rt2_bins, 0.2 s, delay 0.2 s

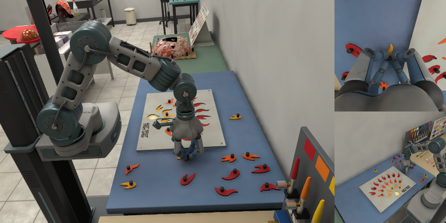R 462 -142 27, -1 0 -100, 64 77 0, 18, tips 0 -19 157, 18 0 157, 0 18 157, -19 0 157. Base. Camera 459 -831 642, -7 84 -53, 100 2 -9

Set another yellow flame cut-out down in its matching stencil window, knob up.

0 128 128 128 128 128 128 243 128 130 128 126 128 128 128 126 128 130 128 128 128 128 128
